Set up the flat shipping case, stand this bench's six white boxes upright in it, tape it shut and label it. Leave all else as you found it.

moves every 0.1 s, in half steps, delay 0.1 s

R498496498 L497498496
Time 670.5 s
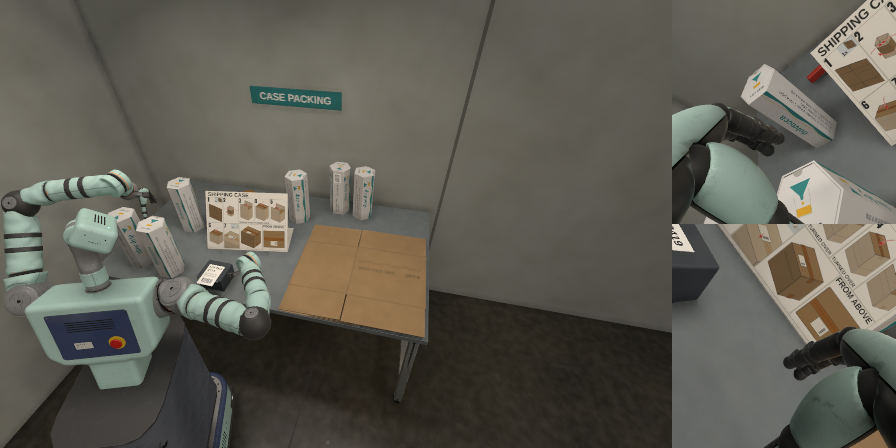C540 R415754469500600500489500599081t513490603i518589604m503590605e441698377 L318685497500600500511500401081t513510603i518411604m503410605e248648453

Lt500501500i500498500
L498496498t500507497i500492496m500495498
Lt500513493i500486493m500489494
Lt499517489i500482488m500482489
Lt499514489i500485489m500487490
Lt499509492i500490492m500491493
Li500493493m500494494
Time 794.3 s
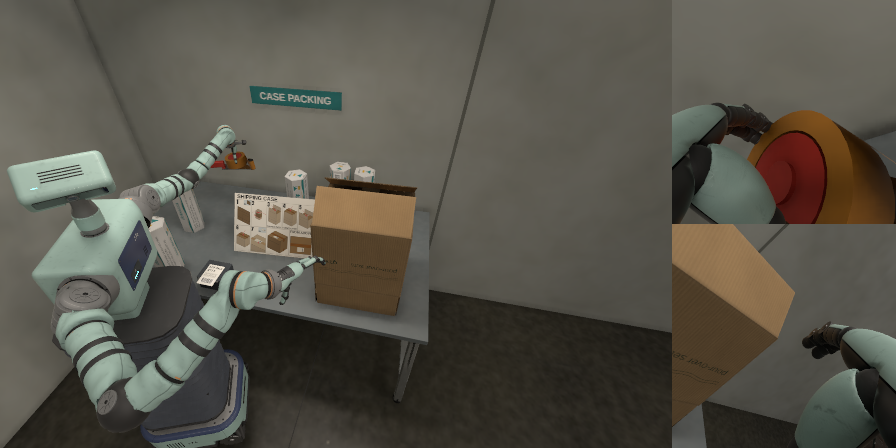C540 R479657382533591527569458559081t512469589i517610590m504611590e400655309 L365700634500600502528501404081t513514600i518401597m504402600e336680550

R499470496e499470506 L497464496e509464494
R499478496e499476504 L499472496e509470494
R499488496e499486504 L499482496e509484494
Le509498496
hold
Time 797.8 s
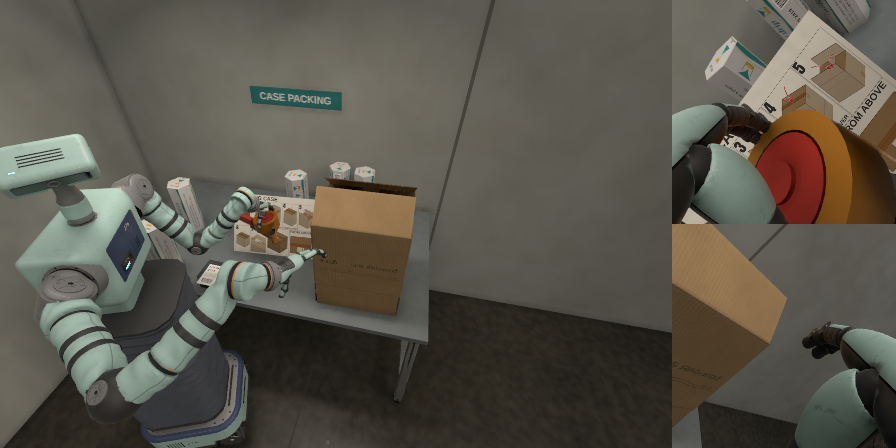C540 R479652381532591527569458559081t512469589i517610590m504611590e399650310 L426715509501600503467503406081t514514600i517401597m504402600e360718479

L521542429e491504496
L514556446498502500500t498475505i499513505m501513502e488508510
L510568464
L505582481
L501594492498502498500
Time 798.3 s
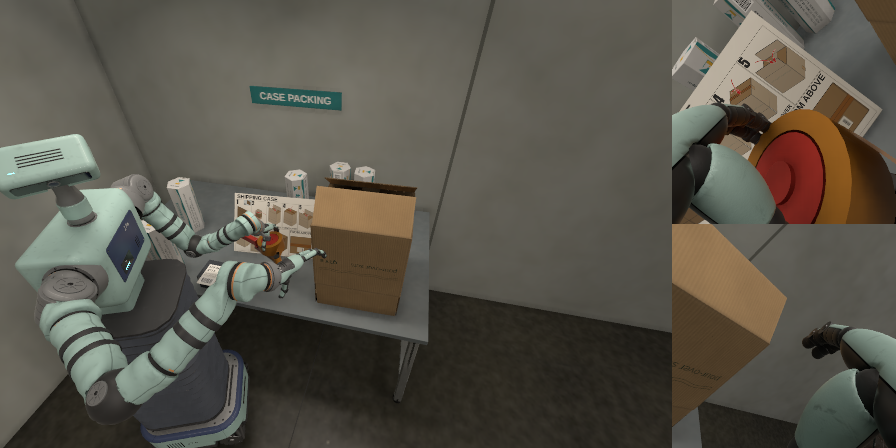C540 R479652381532591527569458559081t512469589i517610590m504611590e399650310 L431731493500600503465503406081t513514600i518401597m504402600e355720481

L498600500e476508545
L497602505e482504544
L497602505e490500534
L497598505e497496525
L497584507e501496518
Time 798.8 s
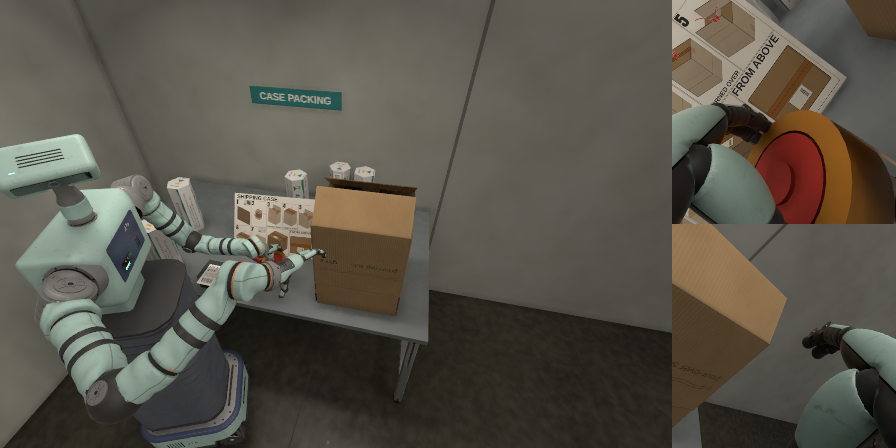C540 R479652381532591527569458559081t512469589i517610590m504611590e399650310 L431761492500600503465503407081t512514600i518401597m504402600e350721490

L497566505e506496511
L497548505
L496532503
L498514502
hold
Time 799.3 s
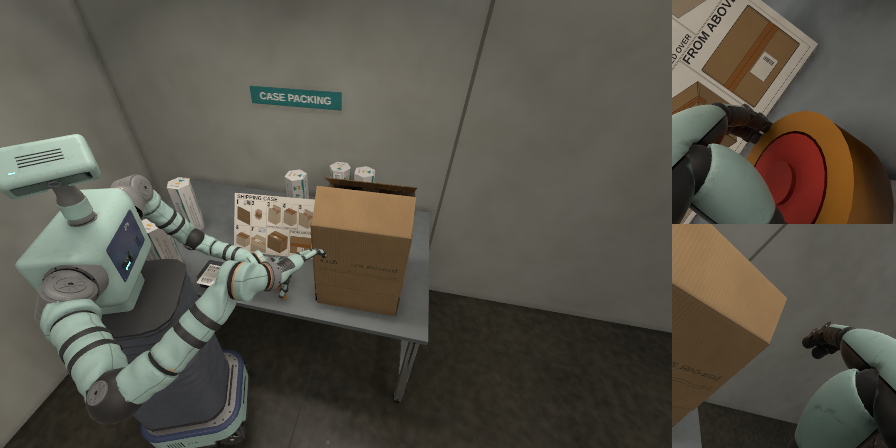C540 R479652381532591527569458559081t512469589i517610590m504611590e399650310 L431776492501600502465503407081t512514600i518401597m503402600e351721492

hold
Lt501475505
L498498500t500481504i499509503m501510502
Lt500494502i500503501m500503501
Lt500501500i500499500m500499500
Lt500502499i500499499m500499499
Lt501502499i500498499m500498498
Lt502502499i500498498m500498498
Lt501506497i500494495m500494495
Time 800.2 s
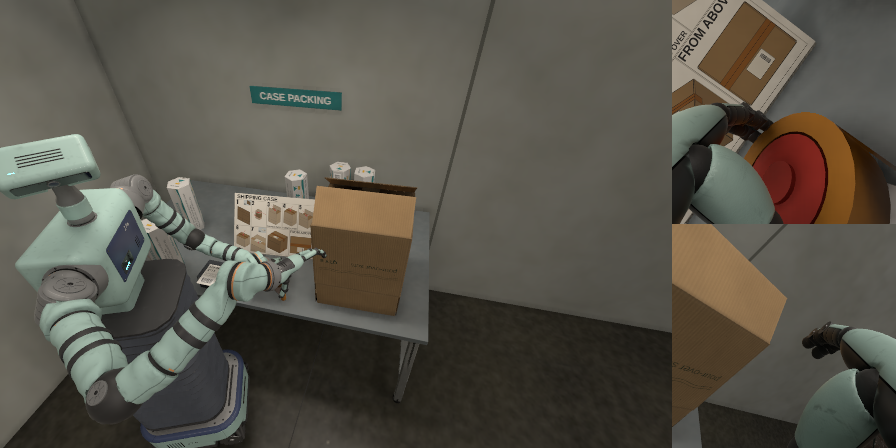C540 R479652381532591527569458559081t512469589i517610590m504611590e399650310 L431777492501600502465502407081t513518599i518398596m503399598e352721492

Lt499511492i500493495m500490493
Lt499511491
Lt499508493i499496498m500495496
Lt500504496
hold
hold
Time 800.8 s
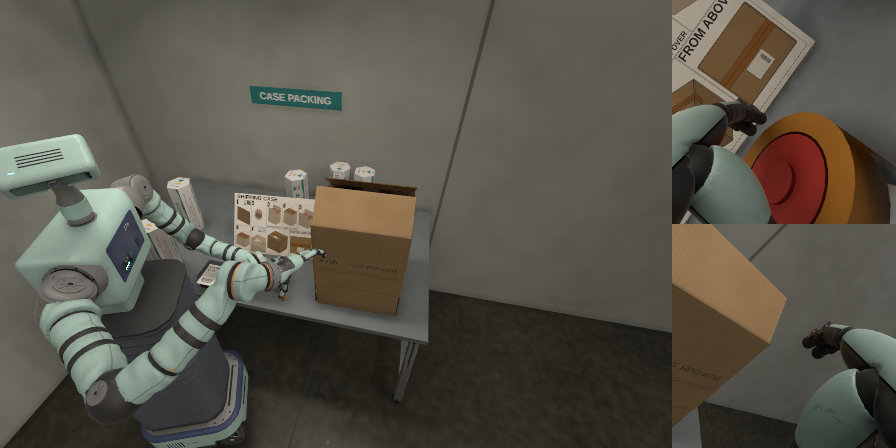C540 R479652381532591527569458559081t512469589i517610590m504611590e399650310 L431776492501600502465502407081t512531589i517390590m503389591e352721492

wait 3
L498490502
L498452500
L498412500
L499396506e501500494
L502396512e511496492
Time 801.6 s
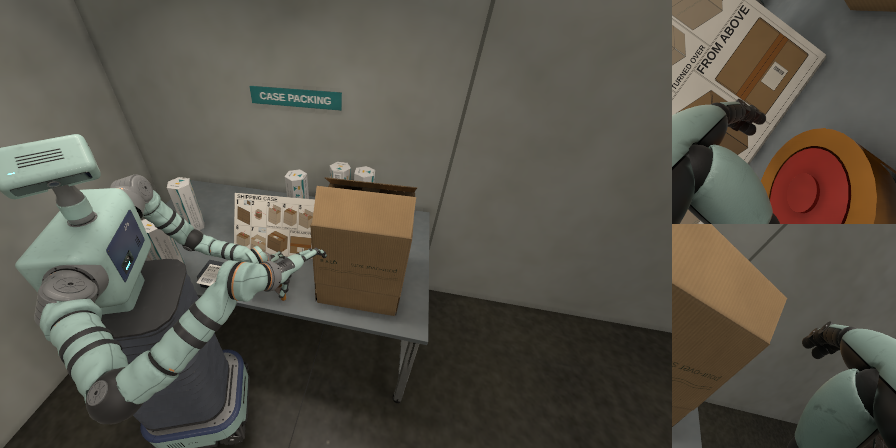C540 R479652381532591527569458559081t512469589i517610590m504611590e399650310 L431764492501600502464502407081t513531589i517390590m503389591e350721491

L510398521e522492490
L518402529500498502500e535488491
L523404538e544482496
L527406546498498500500e547476501
L528408550e552470505
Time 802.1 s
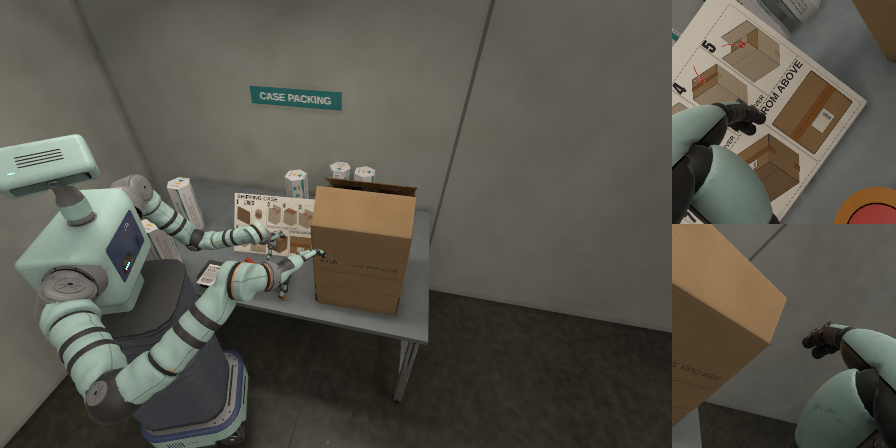C540 R479652381532591527569458559081t512469589i517610590m504611590e399650310 L436737500500600501465501406081t513531589i517390590m503389591e359718489

L526410550e552466509
L520418553498498500500e549464513
L513426559498496500500t500498503i500505504m500503503e544464518
L508436566498496500500t500492507i500511508m500509507e535466524
L501446571496496501500t500489509i500515510m500513509e530468529
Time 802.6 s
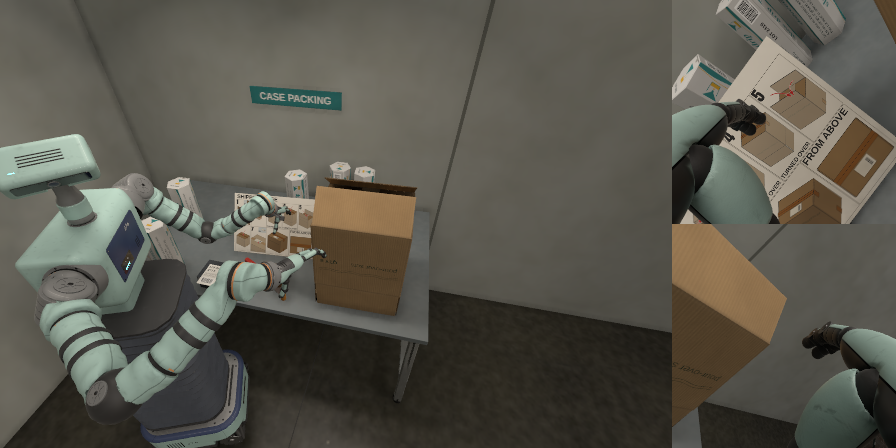C540 R479652381532591527569458559081t512469589i517610590m504611590e399650310 L442715515500600499467499406081t512530591i517392592m503390592e371708493

L494456576494496501500t500490507i500514509m500513509e521470537
L489466581492494501500t500493504i500513507m500512507e514472542
L480476589492492501500t500496502i500512505m500512505e507474548
L473484595492492501500t500495502i500512503m500512503e498478553
L469492597490492502500t500494503i500509502m500511502e492478556
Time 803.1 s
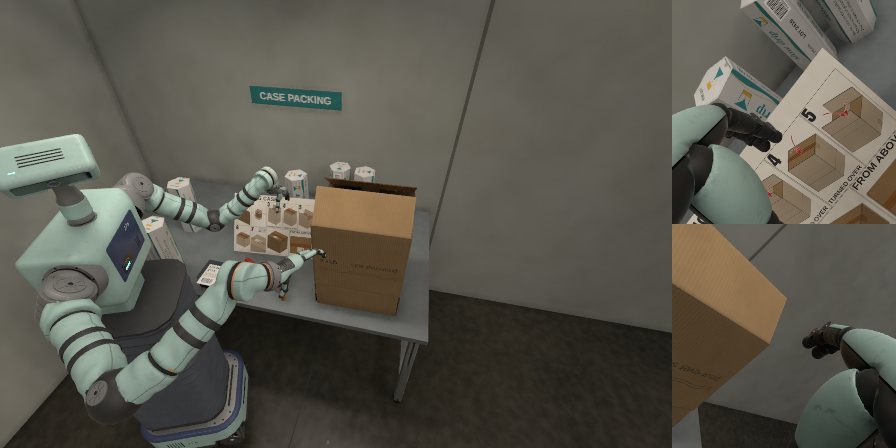C540 R479652381532591527569458559081t512469589i517610590m504611590e399650310 L440706537498600491473491404081t513518599i517413604m503410604e374701505

L466496600491492504500t500492504i500509501m500510501e487476559
L464500600491492504500t500492503i501511500m500512500e483472562
L462500601490490502500t500489503i501510500m500512500e481468563
L464500600490490502500t500489502i500504500m500505500e481464563
L464504592490492502500t500490501i500502500m500504500e480464559
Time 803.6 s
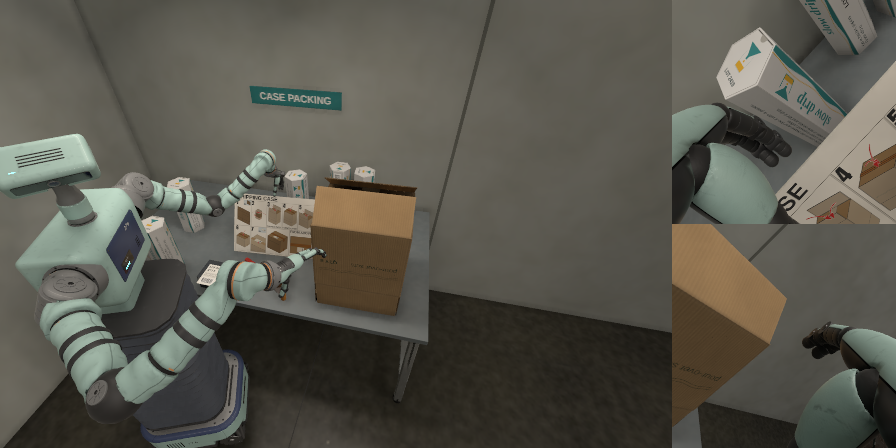C540 R479652382532591527569458559081t512469589i517610590m504611590e399650310 L431706564496598480481480404066t513506604i518428605m503427605e370693521

L471528552494494501500t500488500e477490531
L481548510498496500500t500494501i500505500m500503500e474518505
L490534492t500501500i500501500m500501500
Lt500498500
L497498496t500500499
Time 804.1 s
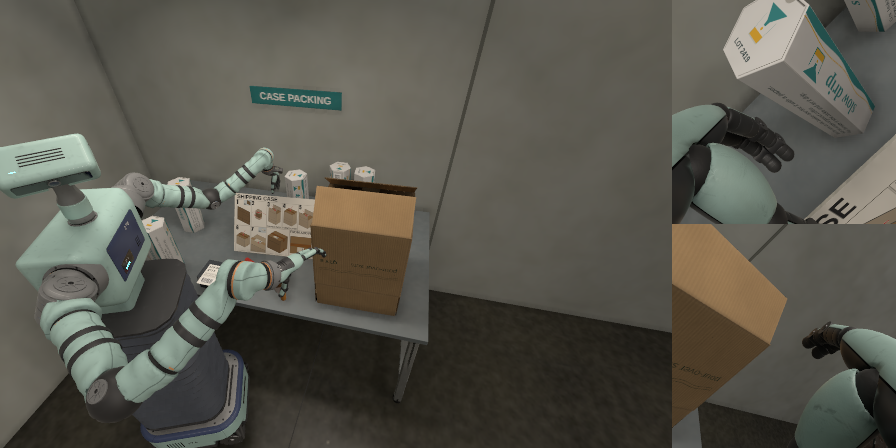C540 R479652382532591527569458559081t512469589i517610590m504611590e399650310 L426714573496597476485475404054t512496605i518431605m503430605e365694525

Lt500499499
Lt500498499
L498500498t500494500i500505500m500503500
L498516490t500497500i500502500m500502500
L497534482t500493500i500505500m500505500
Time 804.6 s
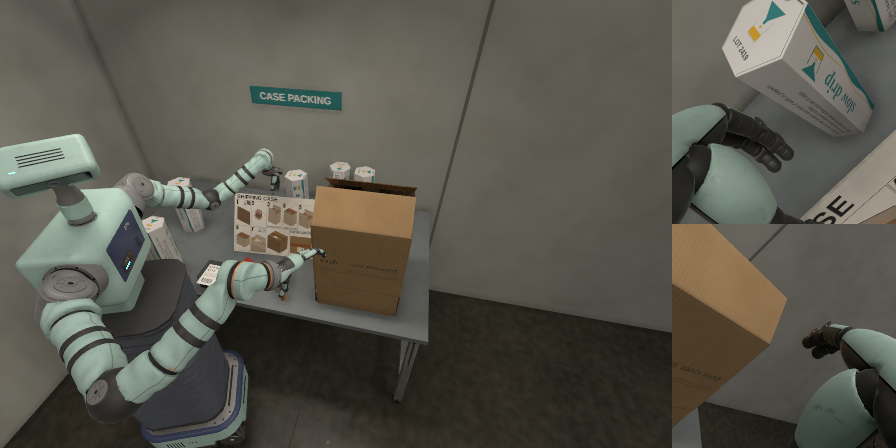C540 R479652382532591527569458559081t512469589i517610590m504611590e399650310 L426715573496597476485475404048t513492604i518432605m503431605e365695524

L496544478i500505500m500505500
L496540478i500505500m500505500
L495524487t500496500i500505500m500505500
Lt500496500i500503500
Lt500496500
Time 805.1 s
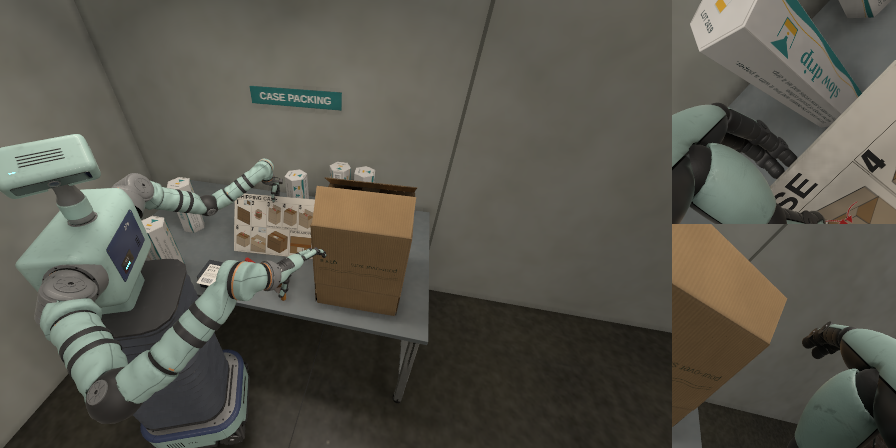C540 R479652382532591527569458559081t512469589i517610590m504611590e399650310 L425725568496597476485476404035t513486604i518438605m503438605e362700522

Lt501492499i500506499m500503499
Lt501481496i500513497m500507498
Lt500499500i500501500m500501500
L498496500t499505501i500495501m500498501
hold
